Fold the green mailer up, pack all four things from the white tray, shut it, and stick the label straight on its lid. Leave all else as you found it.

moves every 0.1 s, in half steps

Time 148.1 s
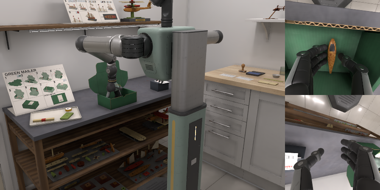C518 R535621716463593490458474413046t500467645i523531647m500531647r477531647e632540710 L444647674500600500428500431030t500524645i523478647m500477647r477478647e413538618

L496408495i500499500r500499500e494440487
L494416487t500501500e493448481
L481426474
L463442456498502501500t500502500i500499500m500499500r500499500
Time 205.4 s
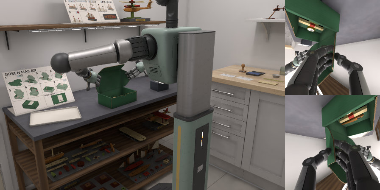C518 R472611714416554492509499400000t500489644i523510648m500505647r477502645e604546713 L419611667518554582402501521000t500512645i523496647m500496646r477496645e406552534

R487504452509544510500i500487494r500501500 L552502509512456505500
R485506452510538514500m500493496r500498499 L548504510515458508500m500507497r500502500
R488510456512532515500e469542502 L543508507517464510500i500512495
R491512459515526517500 L540510504518474514500i500515493r500501499e511554524
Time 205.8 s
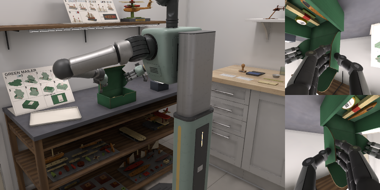C518 R470612706414546522478505403000t500488645i523511649m500505647r477501645e602553712 L427612668488546588401495489000t500512645i523491649m500496647r477498645e408560534

R498518461517518518500 L535516499521482515500e514558521
R503522466522508519500 L531520494524490518500
R506528469525502522500 L528524488527494522500
R508528475527500522500 L524524487527498522500
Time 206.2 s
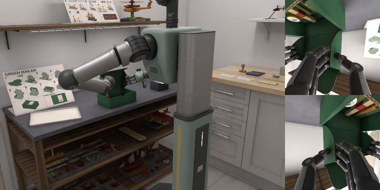C518 R471616701411528537466513407000t500488645i523512649m500505647r477500644e597568710 L432616667473528592404486476000t500513645i523490649m500496647r477498644e412574537

R509528479527500522500i500485493m500494497 L519526486525502522500
R509528481526496520500 L515526488521504523500
R508524485524492512500 L512522491516506522500
R506518490520490505500 L508514492509508518500
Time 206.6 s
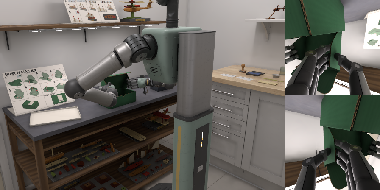C518 R474621699408509539464524410000t500488645i523511649m500505647r477500644e595579705 L434621663472509595406476475000t500513645i523491649m500496647r477498644e417584538

R505510496515488500500t500512495i500484493 L502508493502512514500
R508506500512484497500 L498504492499516511500t500487495i500517492m500506497
R506504500509486495500 L498502494498514509500
L501500498498508507500
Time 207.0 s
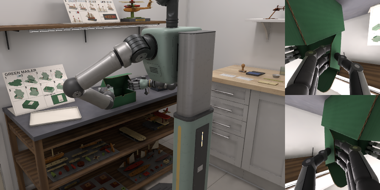C518 R476622699406507532471530409000t500488645i523510648m500505647r477500644e598576706 L433622661479507598407469482000t500513645i523491649m500496647r477498644e416581535

hold
Li500516493
R499502496504498499500
hold
Li500518491
Rt500506498i500492497m500497499
Rt500501500i500499500m500501500r500499500
Rt500499500i500501500r500501500 Li500517492
hold
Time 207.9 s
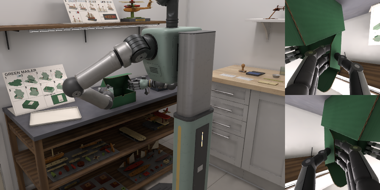C518 R476622699405507531472531409002t500486645i523512649m500506647r477500645e598576706 L433622661480507598407469483000t500513645i523491649m500496647r477498644e416581534

Rt500499500i500501500m500501500r500502500
R499500498502498499500i500501499r500502500
Rt500496499i500505499m500505500r500506500
Rt500491499i500509498m500512499r500514501
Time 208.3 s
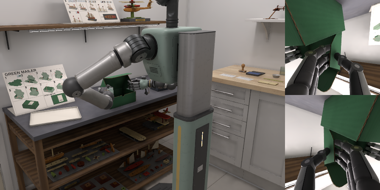C518 R475622699405507531473532409005t500484645i523514648m500507647r477503644e598576706 L433622662480507598407469483000t500513645i523491649m500496647r477498644e416581535

Rt500486499i500510498m500514499r500517502
Rt500483499i500510499m500515500r500518502
Rt500487500i500509500m500513500r500515501
Rt500494500i500506500
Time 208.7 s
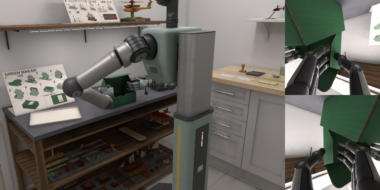C518 R475622699405507531473532409036t500469644i523525647m500523647r477522646e598576706 L433622662480507598407469483000t500513645i523490649m500496647r477498644e416581535

R501498498t500500501r500506500 Lt500488495i500518491
Rt500503500
hold
R502498499t500502500
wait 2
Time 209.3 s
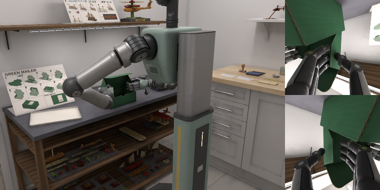C518 R475622699405507531473532409040t500470645i523528647m500528646r477527646e598576706 L433622662480507598407469483000t500513645i523490649m500496647r477498644e416581535

R505498495t500496500i500504500m500504500r500504500
R511496489e501496502 Lt500489496m500505498
R522492484r500504500
R532490479
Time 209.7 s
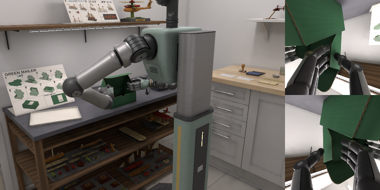C518 R478622697405507531473532409046t500467645i523531647m500531647r477531646e599575706 L433622662480507598407469483000t500513645i523490649m500496647r477498644e416581535

R544486486
R561478504
R562472516501496496500t500497500i500503500m500503500r500503500
R548466524501490489500
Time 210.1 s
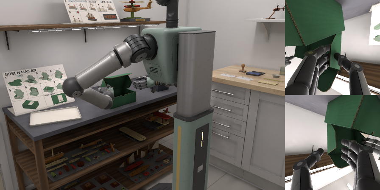C518 R489617697405509530474533409048t500466645i523532647m500532646r477532646e611569705 L434622662480507598407468483000t500513645i523490649m500496647r477498644e416581535

R529462523499482480500
R516464521500474469500
R512466520500468461500
R511468518499466457500
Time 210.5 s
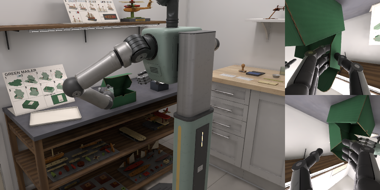C518 R494610702405529513498535406052t500464645i523534647m500534646r477534646e626550702 L434622662480507598407468483000t500513645i523490649m500496647r477498644e416581535

R509468516500466454500
R504468515502466454500
R500466516501466452500
R492460515503468451500
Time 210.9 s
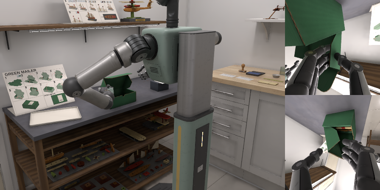C518 R495604705420559491533530411053t500464645i523534647m500534646r477534646e626541703 L434622662480507598407468483000t500513645i523490649m500496647r477498644e416581535

R482450511505470451500e405442553
R468448503510476454500e381430551
R455446494518480458500
R442446485524484460500
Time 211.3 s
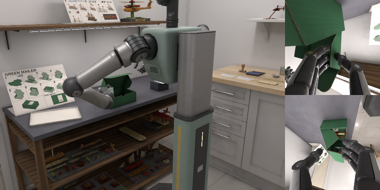C518 R490594706446582483557521421053t500464645i523534647m500534646r477534646e603528712 L434622662480507598407468483000t500513645i523490649m500496647r477498644e416581535

R437450480526488466500
R456468485517492479500
R483486492
hold
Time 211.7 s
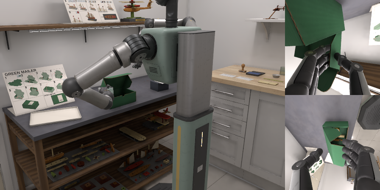C518 R481588704462592491565520427053t500464645i523534647m500534646r477534646e583517714 L433622662480507598406469484000t500513645i523490649m500495647r477498644e416581535

hold
hold
hold
R499500498
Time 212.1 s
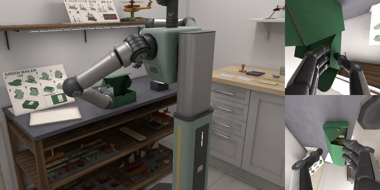C518 R481588704462592491565520427053t500464645i523534647m500534646r477534646e583517714 L433622662480507598407469483000t500513645i523490649m500496647r477498644e416581535

R499500498
hold
hold
R454500469505502486500
R408500438507502473500
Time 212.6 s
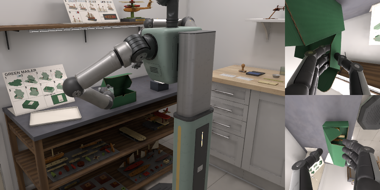C518 R478588702465593492566519427053t500464645i523534647m500534646r477534646e576515714 L434622662480507598407468483000t500513645i523490649m500496647r477498644e416581535

R388504423508502467500e305450447
R394508423508502467500e313440416
R416510434504502470500e339450403
R434512448503500474500e365472402
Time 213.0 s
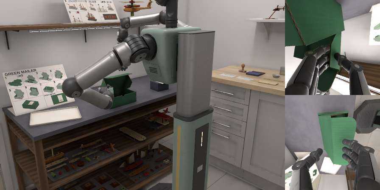C518 R455590687489599497568505426053t500464645i523534647m500534646r477534646e536504697 L433622662480507598406469483000t500513645i523490649m500495647r477498644e416581535

R455516465502500479500e396494416
R473516478499500482500e424504434
R490520486496500485500e448508452
R502526493491500488500e465516472
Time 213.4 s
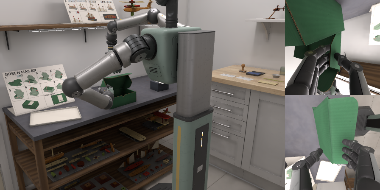C518 R448594681504600496568494427053t500464645i523534647m500534646r477534646e519503682 L433622662480507598406469483000t500513645i523490649m500496647r477498644e416581535

R509528495489500491500
R509526495490500492500
R505524496493500496500
R503522497495500497500 Lt500491497i500517492m500504498
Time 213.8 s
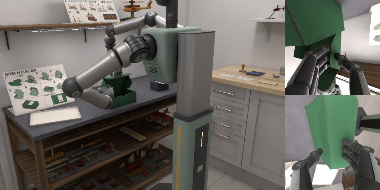C518 R449600680510599489567485427053t500464645i523534647m500534646r477534646e515507681 L433622662480507598407469483000t500513645i523490649m500496647r477498644e416581535

R504516499497500497500 Lt500496499i500508497m500502499
R504510499 Lt500501500i500499500m500499500
R504506501 Lr500499500
Lt500501500m500499500
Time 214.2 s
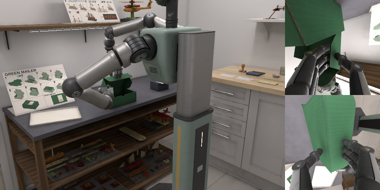C518 R449602680512598487567482428053t500464645i523534646m500534646r477534646e514509680 L433622661480507598407468484002t500514645i523488649m500494648r477498644e416581535

Li500500499r500498500
Li500501499r500499500
L505496496t500504500i500498499m500497499r500496500
L510494491t500508499i500493498m500492499r500491501
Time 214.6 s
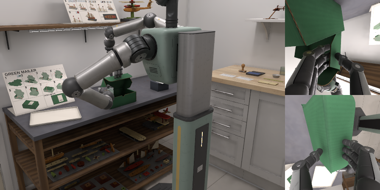C518 R449602680512598487567482428053t500464645i523534646m500534646r477534646e514509680 L434622661480507598407468484006t500516645i523487649m500493647r477495644e416581534

L516492481t500513499i500488497m500486499r500486502
L519490472t500513500i500488498m500485500r500484503e499492488
L514484459t500512500i500490499m500485500r500484502
L499476451t500511500i500491500m500487500r500485501
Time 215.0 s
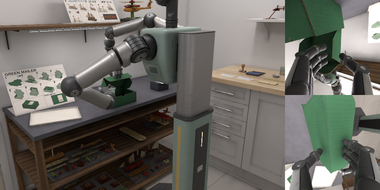C518 R449602680512598487567483427053t500464645i523535646m500534646r477534646e514509680 L436619654480508598407468484035t500529645i523474646m500476647r477478646e416579530

L484476448t500509500i500493500m500490499r500488500
L473482454499502498500t500499500i500501500m500501500r500501500
L459488470489510484500t500493500i500506500m500508500r500508500
L447494488474520466500t500489500i500511500m500512500r500512500
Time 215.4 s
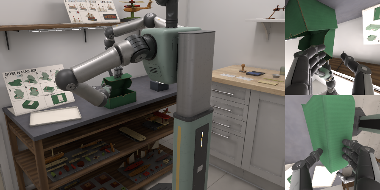C518 R449602680512598487567483427053t500464645i523535646m500534646r477534646e514509680 L429616645486514598404475490037t500530645i523474646m500476647r477476647e415567519

Rm500500501 L440500500465524454500t500488500i500512500m500511500r500507500
L440504508459526449500t500489500i500505500m500505500r500505500
L444504513457526449500t500495500i500505500m500503500r500504500
R504500499 L441506518453526451500t500496500r500503500
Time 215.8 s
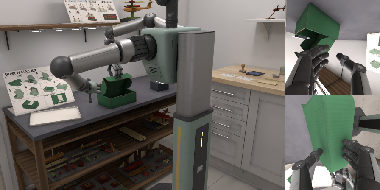C518 R449602680512598487567483427053t500464645i523535647m500534647r477534646e514509680 L416618647515543589401513511019t500520645i523482647m500483647r477483647e413552514

L439510527450528447500t500497499m500503499e462482589
L442512537448524448500t500498500m500501500e458490628
L447516550449514452500t500497499i500502499m500502499r500502499e464494651
L461524561450500454500t500501500i500501500m500499500r500500501e482502660
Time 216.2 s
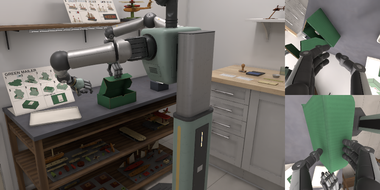C518 R449603680512598487567483428053t500464645i523535647m500535647r477534646e514509681 L403622655546559566417555510015t500517644i523484646m500485646r477485646e405550538

Rm500500499 L469532571450484454500t500500501i500499500r500499500
L478540579451470451500t500500501i500499501m500499501r500499501
L488548578454464454500
L498550575461466463500
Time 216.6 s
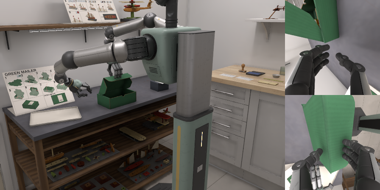C518 R449602680512598487567483428053t500464645i523535647m500535646r477534646e514509681 L399631672556561556444578471017t500518645i523484647m500484647r477484647e407554572

L514542565476478480500
L533538559490488492500
L549536559e533528553
Ri500499500 L560532560e535528551
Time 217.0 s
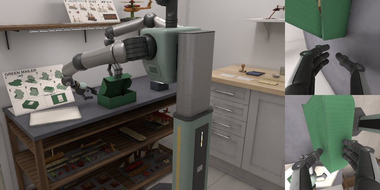C518 R449602680512598488567483427053t500464645i523535647m500535646r477535646e514509681 L406640686556561556452579461016t500517645i523484647m500484647r477484647e416560590

L555524551e533524545
L546516539e526516534
R502502501 L535510522e514510515
R502506501 L529504507e502508501
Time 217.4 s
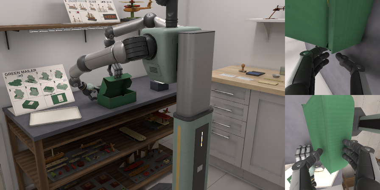C518 R449603680512598487567482427053t500464645i523535646m500535646r477535646e514509680 L415644694556562556452579461016t500517645i523484647m500484647r477484647e420564596

R502510499 L528502495e494510487
R501516502 L524500489e491508482
R501518502 L518498491
R501518502
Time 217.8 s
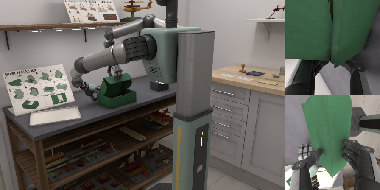C518 R449606681512598487566482427053t500464645i523535646m500535646r477535646e513511680 L419644692555562556452579461016t500517645i523484647m500484647r477484647e418565591

R499518502
R499516504m500499500
R499516504501500504500i500499501 Li500500499
R499516502 L505498496500500500500r500500499
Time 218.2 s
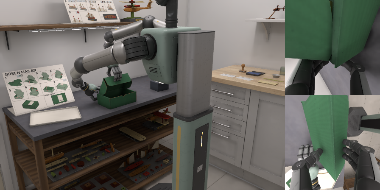C518 R448609682511599488567483427053t500464645i523535647m500535646r477535646e512514681 L419644692556562556452579461016t500517645i523485646m500484647r477484647e418565591

R501512502m500499501
R502506501502500501500r500499501 L504498499i500498500
Ri500498500
R504502499
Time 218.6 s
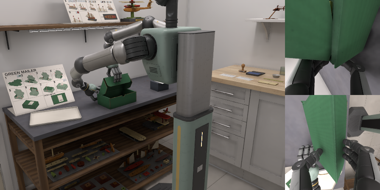C518 R448610682511599488567484427053t500464645i523535647m500535647r477535647e512514681 L419644692556561556452579461016t500517645i523485646m500484647r477484646e418565591

R504504499503500503500m500498500 Li500498501
R509508495508500508500i500498500r500499500
R514512490514500515500
R517516485520500519500
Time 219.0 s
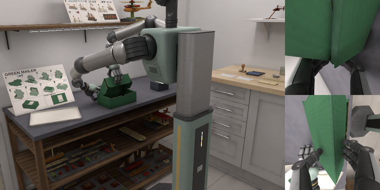C518 R449612680504600496568494426054t500463645i523535647m500535647r477535647e516513685 L419644692556561556452579461016t500517645i523484647m500484647r477484646e418565591

R517520485523500523500
R517522485525500524500i500498499r500499499
R517526485526500526500m500498499
R517528485528500526500r500499499
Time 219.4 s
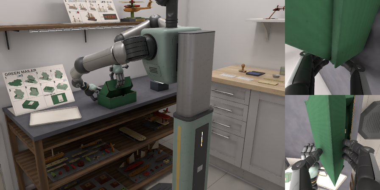C518 R452617678487598515566520428053t500463645i523534646m500534647r477534646e522512691 L419644692556561556452579461016t500517645i523484646m500484647r477484646e418565591

R517530485528500526500t500501501
R513528486525500524500
R511528489520500521500 Li500498501
R510526491517500518500i500499501m500500501r500500501
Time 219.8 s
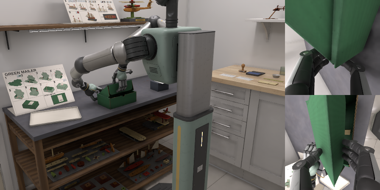C518 R454623675472591531561542433052t500463645i523534646m500533646r477534646e521514690 L419644692556561556452579461016t500517645i523484647m500484647r477484646e418565591

R509522494514500515500
R507518494511498511500i500500501m500500501
R507514494508498508500t500501500
R505510496
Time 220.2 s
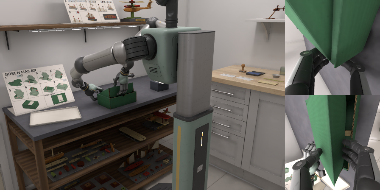C518 R455626674465586538558551437054t500463645i523535647m500534647r477534647e518516688 L419644692556561556452579461016t500517645i523484647m500484647r477484646e418565591

R502504499 Li500499500
hold
hold
R504502499492500494500t500500499i500501500m500502500r500502500e502498501
R507504496486500487500t500499499i500502499m500503499r500503499
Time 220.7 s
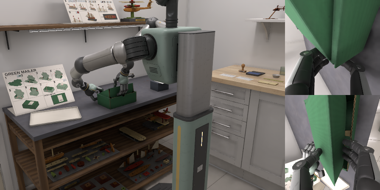C518 R455626674467587536559549436055t500462645i523535647m500535647r477535647e518516688 L419644692556561556452579461016t500517645i523484647m500484647r477484646e418565591

R509504494481500484500
R509508494478500481500t500500499i500501499m500502499r500502499
R511508493475500478500t500498500i500503500m500504500r500505500 Li500499500
R510508491475500476500t500499500m500503500r500503500
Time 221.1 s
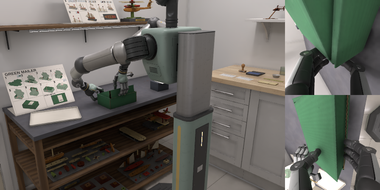C518 R457628672479595523565531430062t500459644i523538646m500539646r477538646e521516691 L419644692556561556452579461016t500517645i523484647m500484647r477484646e418565591

R510508491475500476500t500495500i500506500m500505500r500506500
R510508491475500478500t500495500i500505500m500504500r500504500
R509508494476500480500
R505506496481500482500t500497500
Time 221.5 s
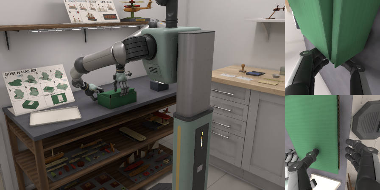C518 R458629670495600505568507427073t500453644i523544646m500543646r477544646e521520692 L419644692556561556452579461016t500517645i523484647m500484647r477484646e418565591

R504506499484500486500t500499501
R504506499487500489500
R502506499492500492500t500501501
R502506499
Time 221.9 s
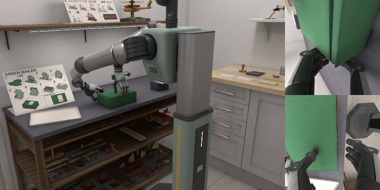C518 R458630670503600497568496426074t500452645i523544646m500544646r477544646e519522691 L419644692556562556452579461016t500517645i523484647m500484647r477484646e418565591

R504508499
R504508499t500502500
R504506499 Li500499500
Rt500503500 Li500499499
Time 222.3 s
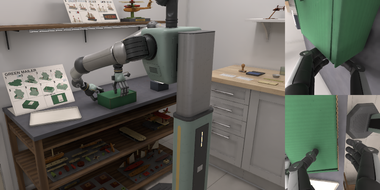C518 R458631670503600497568495426074t500452645i523544646m500544646r477544646e519523691 L419644692556562556452579461016t500517645i523484646m500484647r477484646e418565591

hold
Rt500503500
R504500499t500501500i500502500m500503500r500502500 L502496499
R506482498t500497500i500506500m500506500r500506500 L492496502i500499501
R506462498t500492500i500509500m500509500r500509500 L482492503
R507456502500500500500t500489500i500511500m500511500r500511500 L478484494i500501501
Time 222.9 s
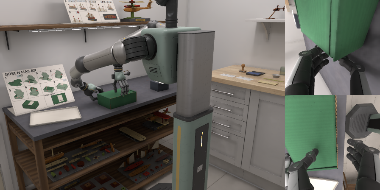C518 R459627670504600496568495426080t500451645i523549647m500549646r477549646e520520691 L417643693556561556452579461016t500517645i523483646m500484647r477484646e419565593

R514462506t500487500i500512500m500512500r500512500 L471476479
R534466518t500487500i500512500m500512500r500512500 L458458460
R554474531t500487500i500512500m500512500r500512500e548474531 L442438441
R559482534t500488500i500510500m500512500r500510500 L427418422
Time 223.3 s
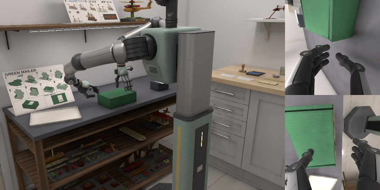C518 R465620674503600496568495427109t500437645i523563647m500563647r477563647e527515696 L406635685555561556452579461016t500517645i523484647m500484647r477484646e413559587

R551488528t500489500i500510500r500511500 L425410415
R529494515t500494500i500507500m500507500r500507500 L453440442
Rt500496500r500504500 L488480480
Rt500497500r500501500 L504500499
